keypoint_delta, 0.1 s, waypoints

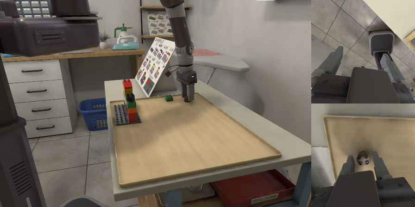R 144 332 924, 10 99 5, 44 0 -90, 46. L -410 51 1130, 0 100 -1, 68 0 -73, 94. Base. Camera 362, -1 37 93, 100 2 0

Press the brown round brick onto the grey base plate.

R497495500513500476489500524 L499500500500501501501501502 B500500501
